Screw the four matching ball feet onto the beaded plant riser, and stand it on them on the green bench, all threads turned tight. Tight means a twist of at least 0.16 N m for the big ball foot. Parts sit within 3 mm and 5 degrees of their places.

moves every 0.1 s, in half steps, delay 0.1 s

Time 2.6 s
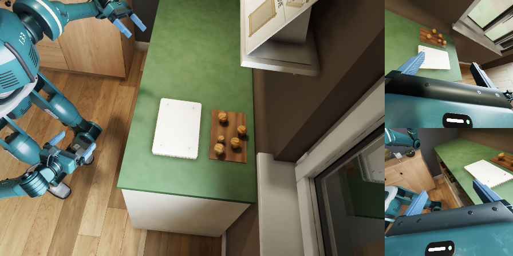C558 R423732374533532589594498466110e341751331 L467693473573543448465458416110e414727547

hold
B501501497
B505504488
B510507475
B515511463
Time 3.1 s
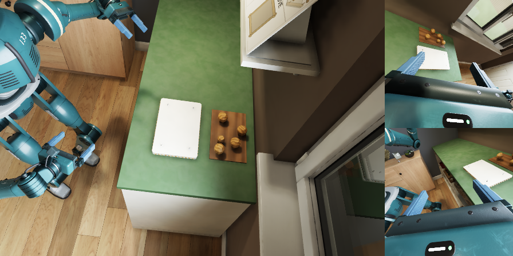C558 R423732371536532588593498462110e339751332 L470693469571543445462458418110e420727545

B519514452
B524517441
B527519434
B529521428
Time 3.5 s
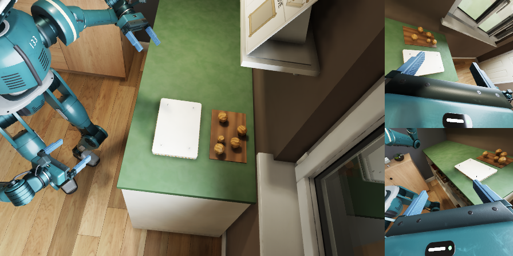C558 R422732360550532581585498448110e333751335 L485693449562543434449458425110e447727532

B531522423
B532522421
B532522422
B532522423
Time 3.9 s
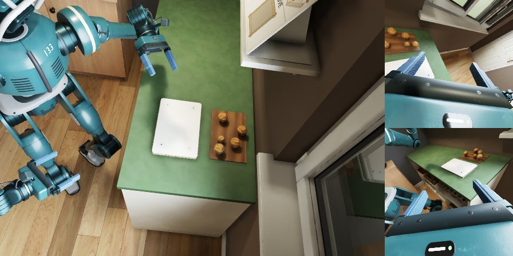C558 R417732345567532567571498429110e325751341 L499693417545543422434458438110e482727507

B530521427
B527519433
B524517440
B520514450
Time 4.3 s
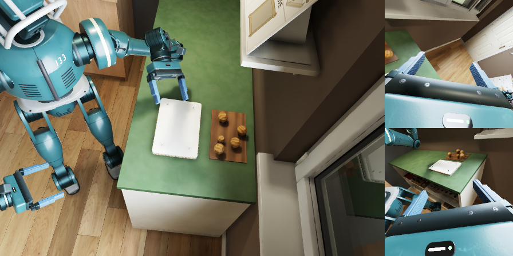C558 R411732333579532552555498417110e319751348 L505693387528543414423458453110e506727479

B515511461
B510508473
B506504485
hold
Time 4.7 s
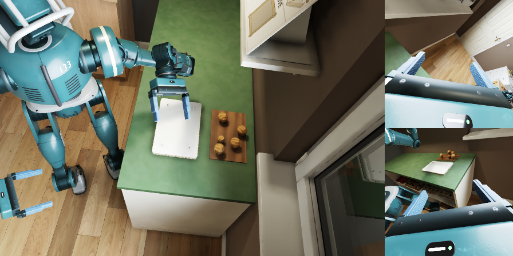C558 R407732329583532545548498412110e317751351 L505693374521543412419458460110e514727466

hold
hold
hold
hold
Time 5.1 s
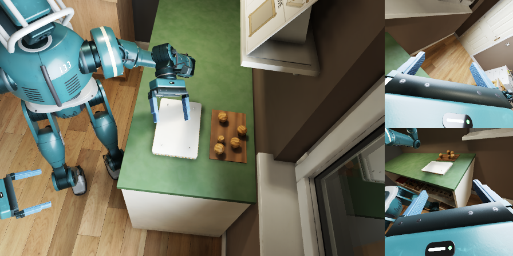C558 R407732329583532545548498412110e317751351 L505693374521543412419458460110e514727465

hold
hold
L532514502515500506465
L563530507531500511500
L582538511536500514500
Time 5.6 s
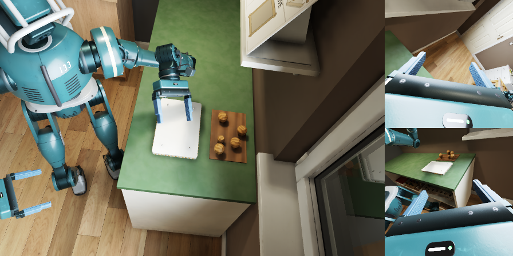C558 R407732329583532545548498412110e317751351 L511696375519553417420459456098e515724467

L587538514535498516500
L590542517534496520500
L595546520532494521500
L593554520528494522500
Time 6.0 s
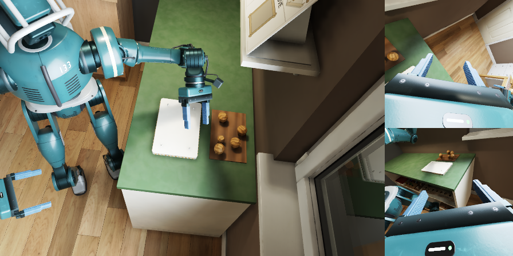C558 R407732329584532545548498412110e317751351 L530705378511574433427460444075e517715470

L588562520526492523500
L583570517526488523500e508464498
L577578517526486521500
L569586518527486519500
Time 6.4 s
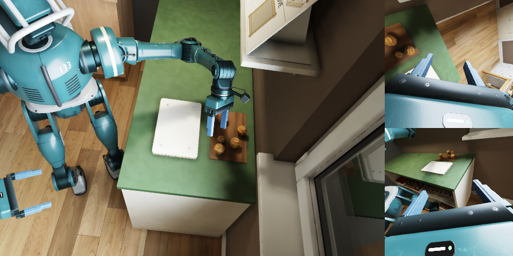C558 R407732329584532545548498412110e317752351 L548720382501586450438461432075e519708469

L560594516530488515500
L552600517533488512500
L542602518534488508500
L533600523536490501500
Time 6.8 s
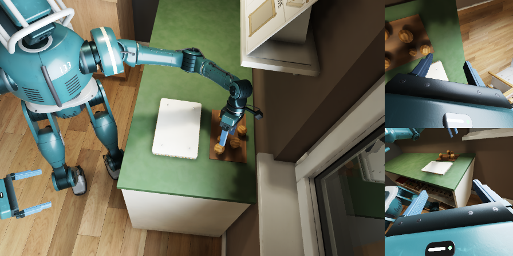C558 R407732329583532545548498412110e317752351 L559740386495595471448472419075e520714459

L521596531538494494500
L502590546537500492500
L489580556534496495500
L490548539521458499500
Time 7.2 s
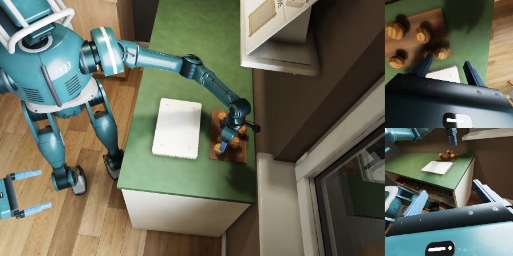C558 R407732329583532545548498412110e317752351 L561759395499600497450497413075e519717458

L494516515508416499500
L498500501500394500500
L500500500500388500500
L500500500500386500500
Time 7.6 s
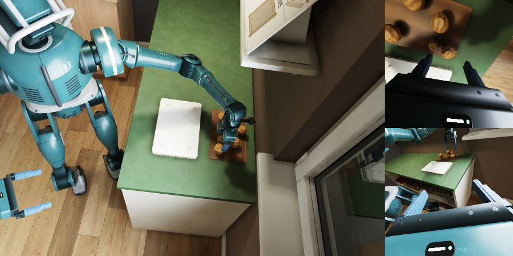C558 R407732329583532545548498412110e317752351 L560761397500600500518500402075e519719459

L499500498500388500500
L499500498500388500500
L500500500498386501500
L500500500498388501500
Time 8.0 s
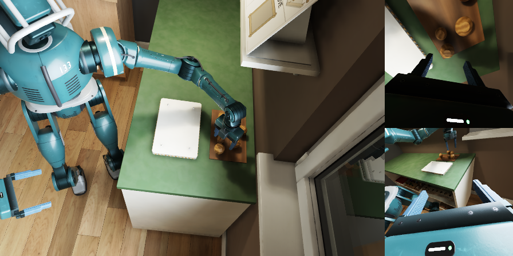C558 R407732329583532545548498412110e317752351 L560762397500600500584500446075e518722458

L500498500501388502500
L500500500501386502500
L500500500500388500500e499502498
L500500500500390500500
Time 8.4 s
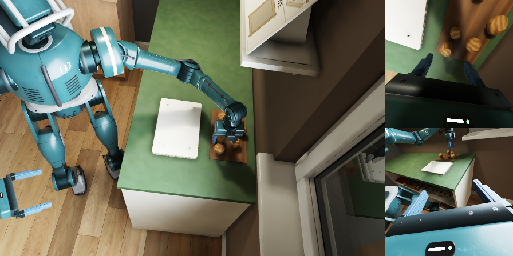C558 R407732329583532545548498412110e317752351 L560762397500600500597500525075e517724456

L500498500500386500500e499502498
L500502500498388501500e500502500
L501500502498386501500e501496504
L500500500500388500500
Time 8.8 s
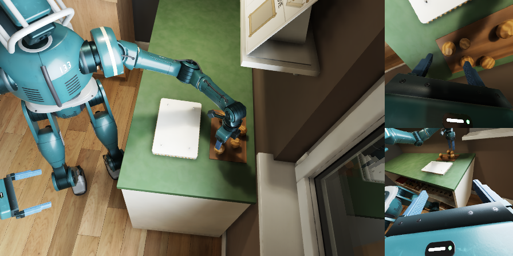C558 R407732329583532545548498412110e317751351 L560761397500600500548500588075e517724457

L500500500501386502500e502496499
L500500500499388503500
L501498502498394501500
L500500500500432500500
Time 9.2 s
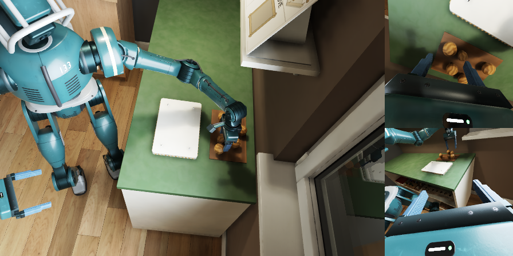C558 R407732329583532545548498412110e317752351 L560761397500600500470500595075e517725456

hold
L499500498
hold
L500502500500498500487
L498510501500488500500
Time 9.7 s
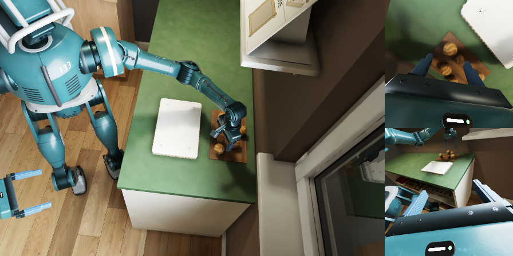C558 R407732329583532545548498412110e317752351 L560761397500600500459500591075e517725456

L496520499500476500500
L494524500500472500500
L494526502500472500500
L496526501500470500500
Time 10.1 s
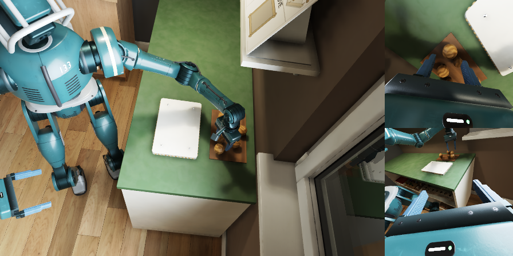C558 R407732329583532545548498412110e317752351 L559765397500600500445500583062e516728456

L498526501500470500500
L500526500500470500500e495508504
L500522500500472500500
L500514500500484500500
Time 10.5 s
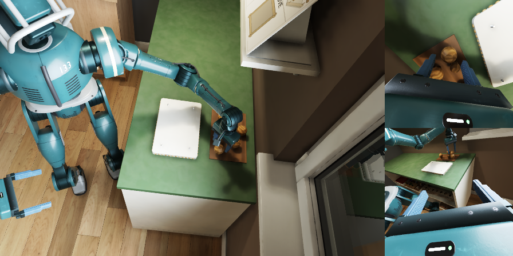C558 R407732329583532545548498412110e317751351 L559771397500600500428500569062e515730456

hold
hold
hold
L500516500
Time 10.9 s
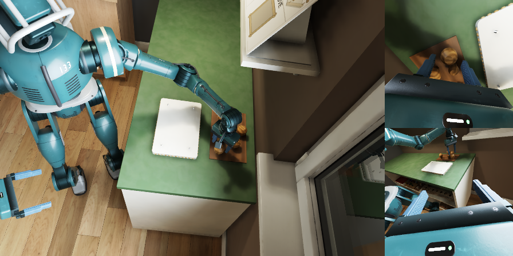C558 R407732329583532545548498412110e317751351 L559772397500600500425500566062e514730456

L500534500
L500542500
L500540500
L500532500
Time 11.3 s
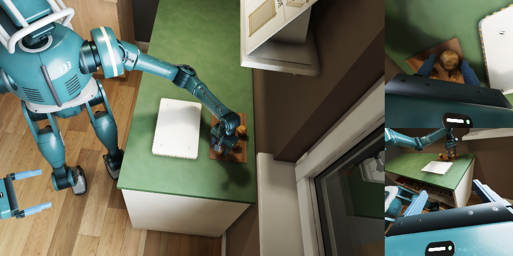C558 R407732329583532545548498412110e317751351 L559780397500600500425500566062e513733456

L500524500
L500514500
hold
hold
